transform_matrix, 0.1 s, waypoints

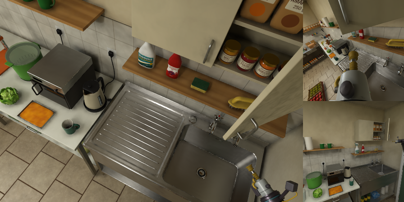R 225 -827 763, 100 7 -7, 6 -100 -3, 40. Camera 152 -397 1465, 49 -23 -84, -32 -94 7
matrix: 0.072 0.064 0.995 0.225 -0.024 -0.998 0.066 -0.827 0.997 -0.028 -0.070 0.763; gripper: 0.040

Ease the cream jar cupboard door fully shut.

matrix: 0.094 0.060 0.994 0.230 -0.026 -0.998 0.063 -0.848 0.995 -0.031 -0.092 0.783
